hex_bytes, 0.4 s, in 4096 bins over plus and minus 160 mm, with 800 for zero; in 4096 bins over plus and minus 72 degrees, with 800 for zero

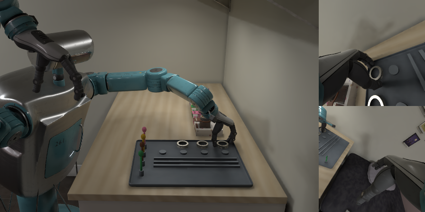R -233 206 642, 0 100 0, 94 0 -34, 96, tips 15 -12 123, 21 106 124, 4 106 125. L 247 544 1032, 0 100 0, -90 0 -44, 55, tips 15 -12 125, 24 -81 125, 6 -81 125. Base. Camera 566, 0 36 93, 100 0 0

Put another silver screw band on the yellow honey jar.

8008008008008008000008008008008008008008008008007FC7FE828800800800B7080D7827E980083F7FC8008437F6800800800
